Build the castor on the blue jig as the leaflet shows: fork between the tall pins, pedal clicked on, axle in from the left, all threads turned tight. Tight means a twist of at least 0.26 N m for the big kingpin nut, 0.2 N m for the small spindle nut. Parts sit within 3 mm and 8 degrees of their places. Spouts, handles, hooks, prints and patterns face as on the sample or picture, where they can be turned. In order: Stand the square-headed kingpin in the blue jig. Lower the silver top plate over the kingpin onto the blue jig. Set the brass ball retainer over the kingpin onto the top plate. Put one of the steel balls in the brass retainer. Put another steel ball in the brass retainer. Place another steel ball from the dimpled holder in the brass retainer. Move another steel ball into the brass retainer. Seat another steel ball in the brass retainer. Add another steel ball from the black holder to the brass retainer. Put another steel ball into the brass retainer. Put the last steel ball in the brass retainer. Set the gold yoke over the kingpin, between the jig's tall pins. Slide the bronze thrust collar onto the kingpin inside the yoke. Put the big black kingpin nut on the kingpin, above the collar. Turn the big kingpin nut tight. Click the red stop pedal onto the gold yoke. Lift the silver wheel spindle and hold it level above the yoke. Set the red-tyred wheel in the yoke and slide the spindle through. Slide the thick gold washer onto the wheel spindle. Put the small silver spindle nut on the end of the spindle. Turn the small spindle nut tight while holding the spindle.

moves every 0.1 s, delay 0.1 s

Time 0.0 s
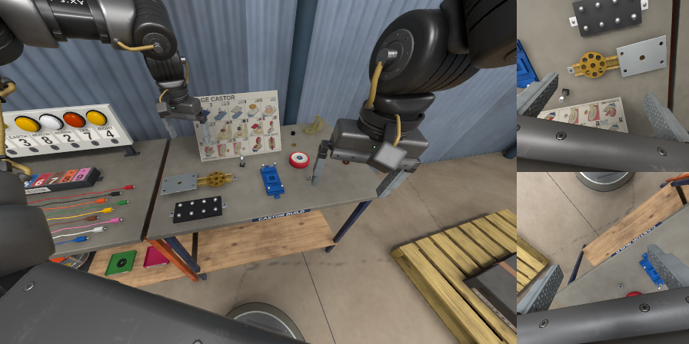C546 R544566304500600500403500523110e590471262 L446582368500600500403500523110e404502323

hold
B500500496
B500500487
B500500474
R502500500 L502499500 B500500461
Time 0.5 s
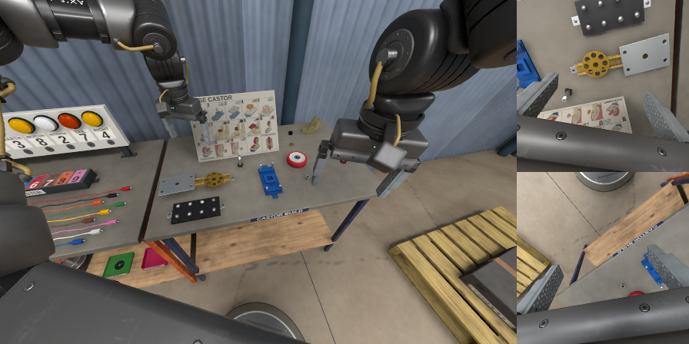C546 R544566304500600500403500523110e590471262 L446582368500600500403500523110e403502322

L503499500 B500500450
L503499500 B500500441
R501500499 L502500500 B500500434
B500500430
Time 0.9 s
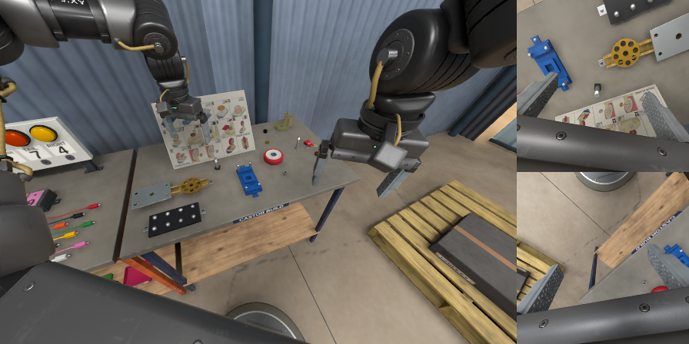C546 R544566304500600500403500523110e589471264 L446582368500600500403500523110e402502320

B500500427
R501500499 B500500425
R501500499 B500500426
B500500431
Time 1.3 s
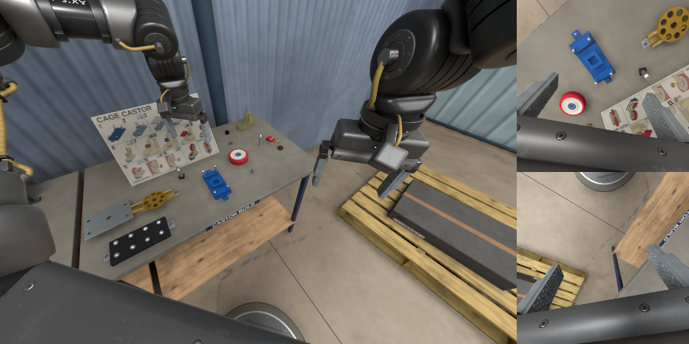C546 R544566303500600500403500523110e589471264 L446582368500600500403500523110e402502320

B500500437
B500500446
B500500455
B500500467
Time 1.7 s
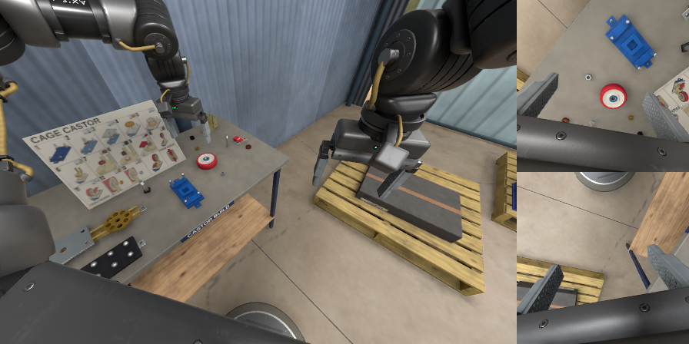C546 R544566303500600500403500523110e589471263 L446582368500600500403500523110e402502322

R498500500 B500500479
L498500499 B501500491
R498499501 L497500499 B505500499
B513500501
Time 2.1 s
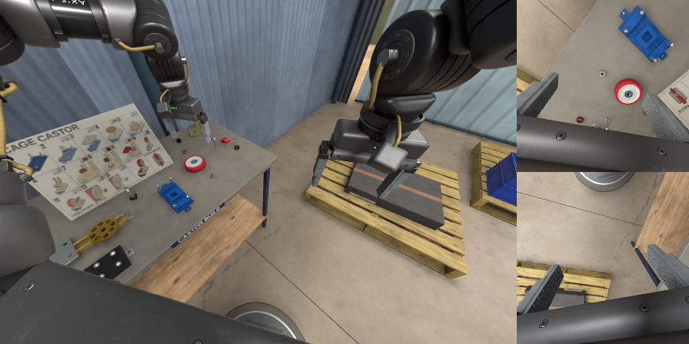C546 R544566304500600500403500523110e590471262 L446582368500600500403500523110e404502323

B523500501
B533500500
B541500500
B548500500
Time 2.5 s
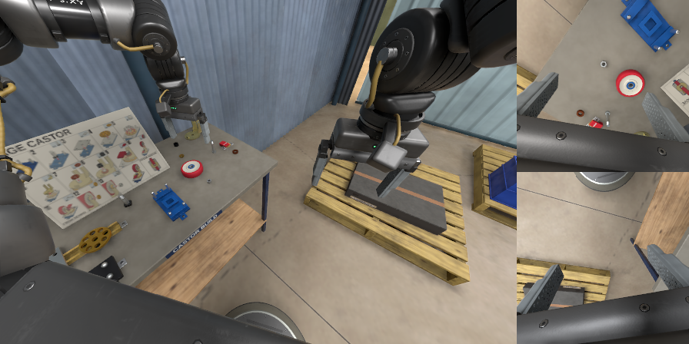C546 R544566304500600500403500523110e589471260 L446582368500600501403500523110e403502321

R500501501 B554500500
B561500500
B564500500
B567500500
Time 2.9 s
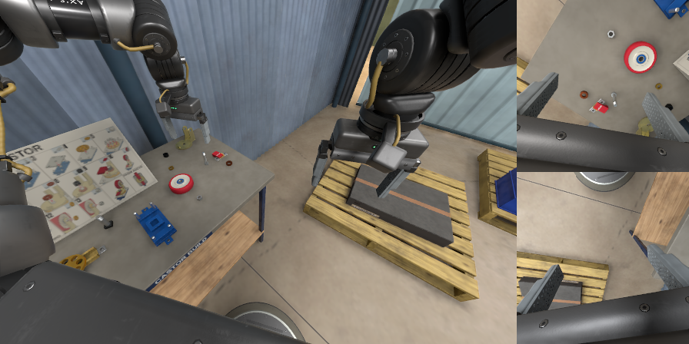C546 R544566304500600500403500523110e589471259 L446582368500600500403500523110e403502320

B567500500
B567500500
B565500499
B562500499
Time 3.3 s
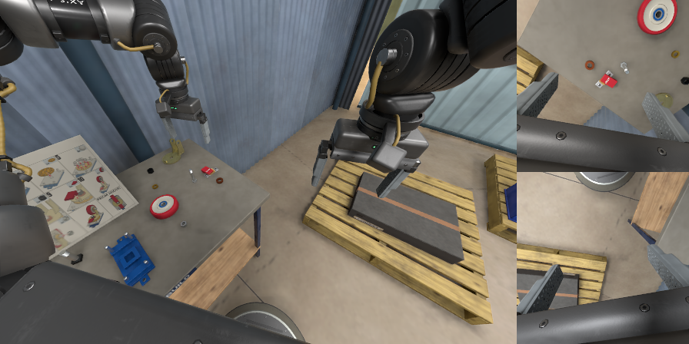C546 R544566304500600500403500523110e589471258 L446582368500600500403500523110e403502319

B558500500
B552500500
B546500500
B537500500
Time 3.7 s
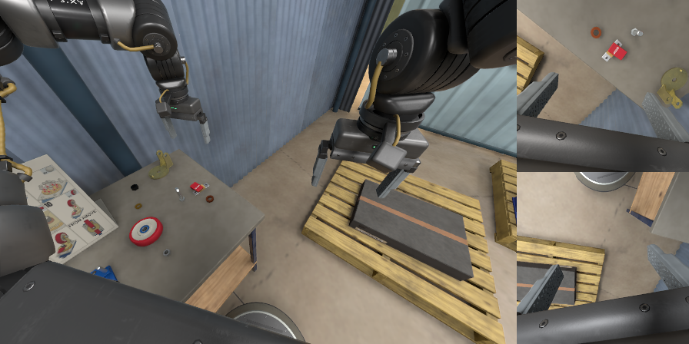C546 R544566303500600500403500523110e589471259 L446583368500600500403500523110e403502320

B528500500
B519500500
B510500500
B503500502
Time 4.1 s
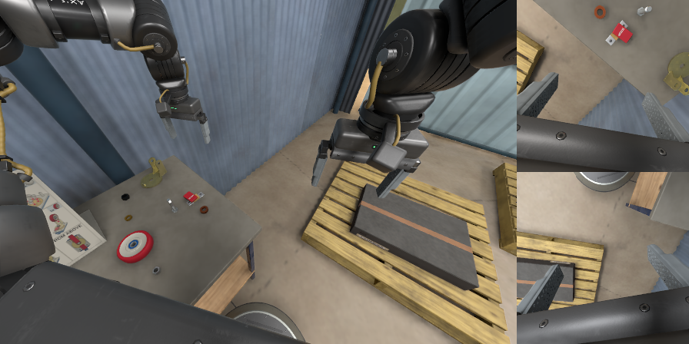C546 R544566303500600500403500523110e590471260 L446583368500600500403500523110e404502322

B500500507
B499500514
B499500521
B500500528
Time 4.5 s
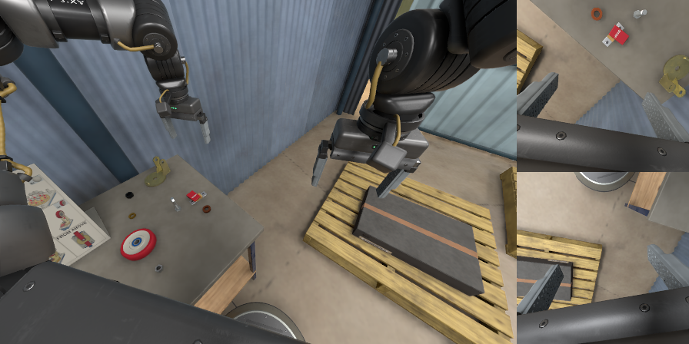C546 R544566304500600500403500523110e590471261 L446582368500600500403500523110e405502324

R499500501 B501500535
L499500500 B500500541
B500500547
B500500553
